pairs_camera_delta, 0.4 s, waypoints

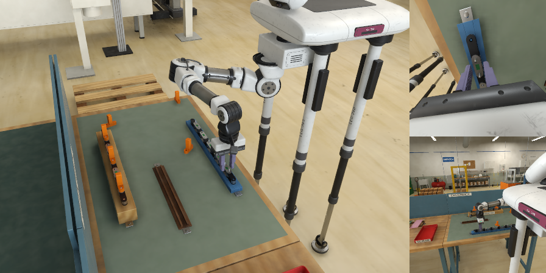R 80 106 1303, 0 82 57, -93 21 -31, 27. Base. Camera 1738, 1 -82 -57

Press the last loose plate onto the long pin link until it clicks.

position x=+0 y=-4 z=-3 rotation rx=-0.3 ry=+0.0 rz=+0.0 grip=-27 | base forward=+0 left=+0 turn_left=+0.0
